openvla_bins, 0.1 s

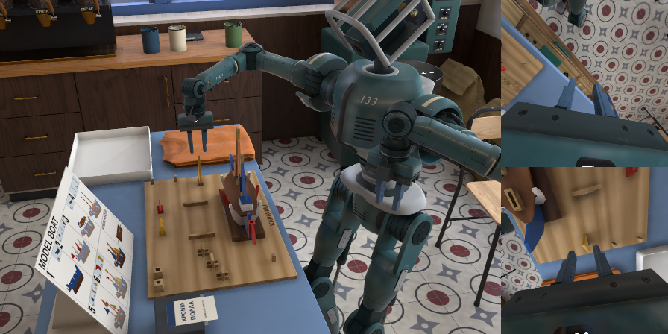R -176 -62 1692, 3 91 42, -98 11 -16, 32. L 318 79 1164, 2 86 50, 74 33 -59, 32. Base. Camera 1809, -1 -87 -50

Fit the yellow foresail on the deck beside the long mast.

128 128 128 128 128 128 75 128 128 128 128 128 128 75 128 128 128
